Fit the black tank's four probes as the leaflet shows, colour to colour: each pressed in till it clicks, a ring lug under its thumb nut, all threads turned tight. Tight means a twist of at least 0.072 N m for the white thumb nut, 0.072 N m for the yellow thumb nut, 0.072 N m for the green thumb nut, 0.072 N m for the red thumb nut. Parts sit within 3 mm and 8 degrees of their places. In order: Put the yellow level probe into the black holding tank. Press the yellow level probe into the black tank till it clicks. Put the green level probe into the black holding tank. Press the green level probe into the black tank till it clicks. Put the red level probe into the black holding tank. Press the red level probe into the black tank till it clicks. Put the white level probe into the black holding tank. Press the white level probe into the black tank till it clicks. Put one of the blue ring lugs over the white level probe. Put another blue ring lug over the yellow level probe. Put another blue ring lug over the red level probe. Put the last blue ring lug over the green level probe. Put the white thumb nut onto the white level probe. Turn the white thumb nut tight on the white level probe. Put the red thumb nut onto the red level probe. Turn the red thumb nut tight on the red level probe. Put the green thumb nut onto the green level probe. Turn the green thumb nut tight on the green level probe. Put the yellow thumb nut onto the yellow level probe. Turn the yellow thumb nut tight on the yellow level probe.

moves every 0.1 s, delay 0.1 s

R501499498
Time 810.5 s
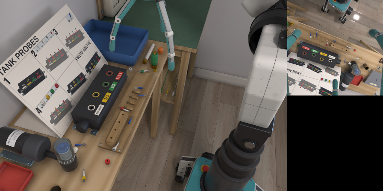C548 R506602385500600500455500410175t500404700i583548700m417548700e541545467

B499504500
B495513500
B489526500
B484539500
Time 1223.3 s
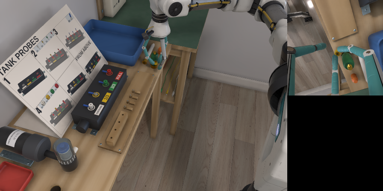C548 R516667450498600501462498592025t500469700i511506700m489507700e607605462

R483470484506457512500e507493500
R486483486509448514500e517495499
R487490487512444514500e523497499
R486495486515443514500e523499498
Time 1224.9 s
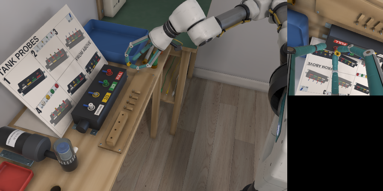C548 R489656434433573513473492404025t500469700i511506700m489507700e622607460

R484503485547461509500
R484505485549464509500
R485506486550466509500
R487509487552469509500
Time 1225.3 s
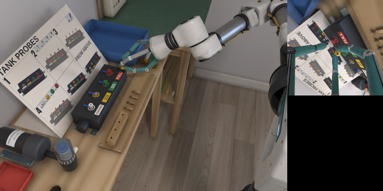C548 R483657430420558516513542410025t500469700i511506700m489507700e621610459

R488512488553471508500
R489514489553474508500
R490514490550478507500
R493512492542483506500
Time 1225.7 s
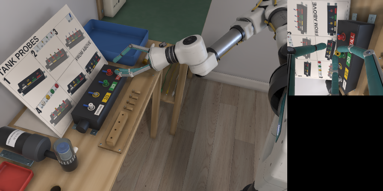C548 R478660427410541517530585457026t500469700i511506700m489507700e619616459

R495510493533488505500
R497509495521493503500
R498510497510496502500e497502500
R499511499
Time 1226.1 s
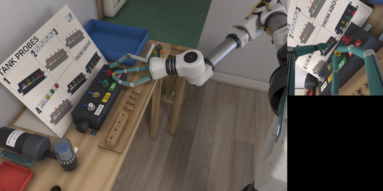C548 R476663425406530518529595493026t500469700i511506700m489507700e617619459

R500510499
R500509499
R500506498
hold
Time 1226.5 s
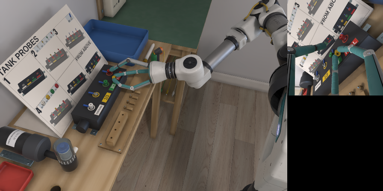C548 R476667425406529517529596495026t500469700i511506700m489507700e616620459

hold
R500499499
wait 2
Ri503502500m497502500
Ri502501499m498501499
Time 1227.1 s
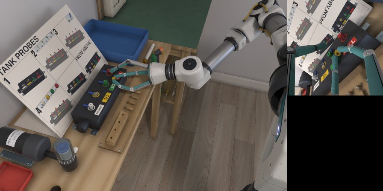C548 R476668425406529517529596495026t500469700i511506700m489507700e616620459

Ri502501499m498501499
Ri503502500m497502500
hold
hold
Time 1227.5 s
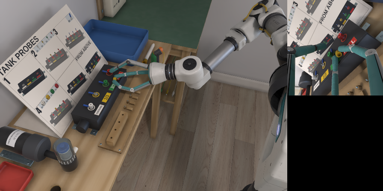C548 R476668425406529517529596495031t500469700i515508700m485509699e616620459

Ri502501500m498501500
Ri503502500m499500500
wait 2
R500497499500500495500i502502500
R499495500499500489500
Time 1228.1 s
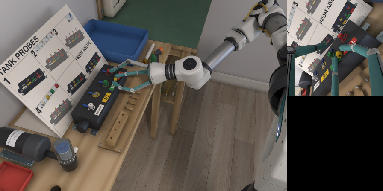C548 R476668425406530517530595494034t500469700i517509699m483510700e616620459

R497493500497500483500i501503501
R496492499496500478500i499501501
R495492499495500474500i499499500
R495493498495499472500
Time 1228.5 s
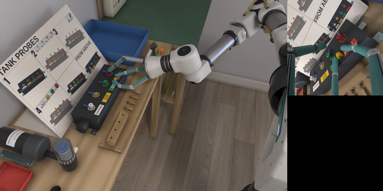C548 R475667426415550516549587491035t500469700i518512700m483510700e613615460

R496494497495499470500
R496495497495499470500
R496496497495499470500
R495497498496499470500
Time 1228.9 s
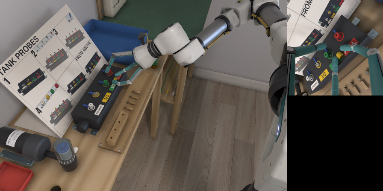C548 R474667426435575511574566487034t500469700i518510700m483510700e601607462

R495497498496499470500
R494496498496500470500e448470495
R494497498495500470500
R494498499495500471500
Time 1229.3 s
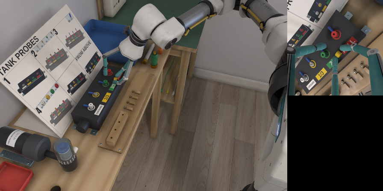C548 R474668426462592507591538485034t500469700i518510700m483510700e584598461

R494499499495500472500
R494500498496499474500
R495500498497500478500
R497500498498500484500
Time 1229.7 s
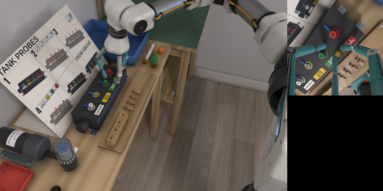C548 R474669426491600501598509485034t500469700i518510700m483510700e567592456

R499499498499500490500
hold
hold
hold
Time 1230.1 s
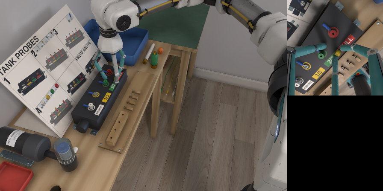C548 R474669425500600500599500485034t500469700i518510700m483510700e562592453

hold
Ri497498501m503499501
R500499499
Ri497498500m503498500
Ri496497499m504497499
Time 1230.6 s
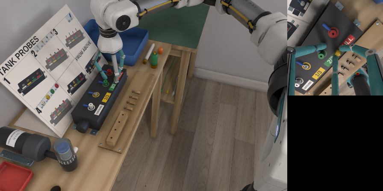C548 R474669425500600500599500485030t500469700i515509701m486509700e562592453

Ri495497499m504497499
Rm504498500
Ri496498500m504498500
Ri495499499m505499499
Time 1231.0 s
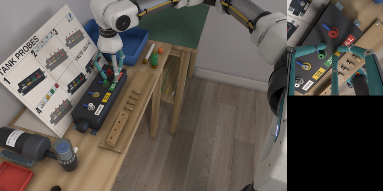C548 R474669425500600500599500485026t500469700i512506700m488506700e562592453

Ri494499499m507499498
Ri493499498
Ri493500498m507500498
Ri492500498
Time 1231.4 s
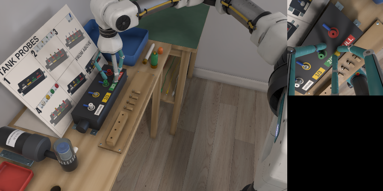C548 R474669425500600500599500485025t500469700i512506700m489506700e562592453

hold
hold
R501496499500500501500
R502494499501500504500
R503493499501500509500
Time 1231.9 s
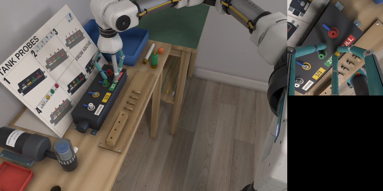C548 R474669425500600500599500485025t500469700i511507700m488506700e562592454

R505494499502500515500
R506496498503501521500
R508497498504501525500e553510517
R508498498505501528500
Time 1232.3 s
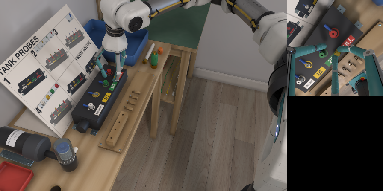C548 R474667426483598503597518484025t500469700i511507700m488506700e574594458

R508498497505500530500
R508499497505500530500
R508501497504500530500
R508501497504500530500
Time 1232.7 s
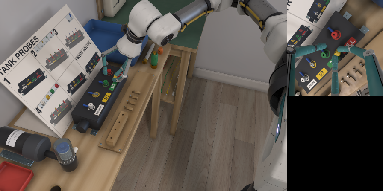C548 R475666426452587509586549486026t500469700i511507700m488506700e592600462

R508502497505500530500
R507503497505500531500
R506504497505500531500
R506505497505500529500
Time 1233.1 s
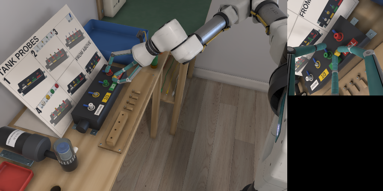C548 R475666426426566514565575488026t500469700i511507700m488506700e608610461

R506506497505500526500
R505506497504499521500
R503505497503499516500
R502504497
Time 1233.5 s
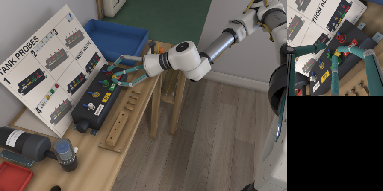C548 R476667426411543517542590492026t500469700i511507700m488506700e615617460

R501504497
hold
R500501499
hold
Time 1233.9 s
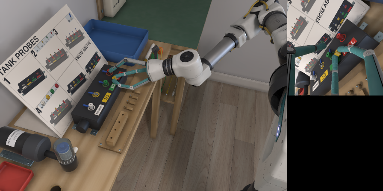C548 R476668426409538517537593493026t500469700i511507700m488506700e615618459

hold
hold
Ri503502500m497502500
Ri502501499m498501499
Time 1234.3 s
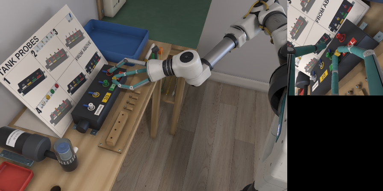C548 R476668426409538517537593493026t500469700i511507700m488506700e615618459

Rm498501499
Ri503502500m497502500
hold
hold
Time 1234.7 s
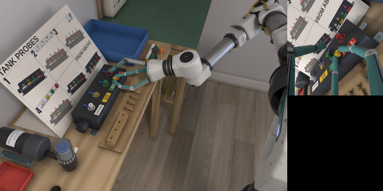C548 R476668426409538517537593493030t500469700i514508700m485508700e615618459

Ri503502500
Ri504502501
Ri504502501
Ri504503501
hold
Ri501504501
Ri500504501
Ri498504501
R499498499500500497500t500506500i499500500
R498496499499500492500t500512500i499500499
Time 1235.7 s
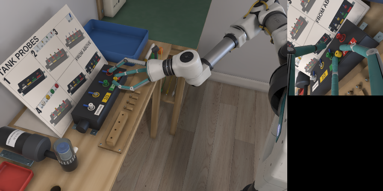C548 R476668426409538517537593494033t500469700i517509700m484509700e615618459

R497493499497500485500t500505499i494497497m506497498
R497491500496501479500t500514495i480489491m520489491
R497491499495500474500t500503500i501501500m499501500
R497492498495500471500i505504502
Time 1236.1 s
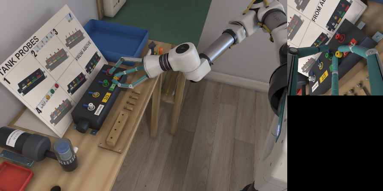C548 R475667426416552516552585490014t500483697i511503697m489504697e611613461

R497494498495500469500i506508503m493507503e461469505
R497494497495500469500i503503502m496503501e455467503
R497495498495500468500i501500500m499501500
R496496498494500468500m501500500
